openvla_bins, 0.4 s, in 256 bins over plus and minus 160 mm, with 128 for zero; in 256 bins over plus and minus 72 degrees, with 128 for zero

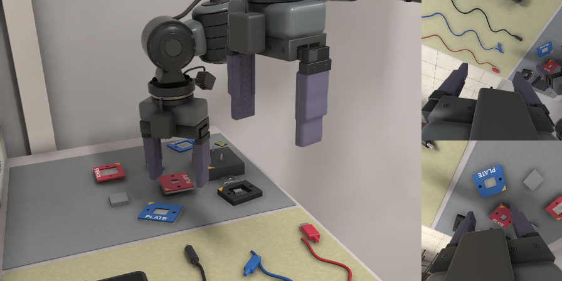R -51 53 778, 5 92 38, -92 -11 38, 72. L 67 -23 522, 4 93 38, -57 -29 77, 94. Camera 385, -4 -93 -38

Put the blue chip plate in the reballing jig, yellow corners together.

110 149 101 127 116 123 195 128 128 128 128 128 128 255
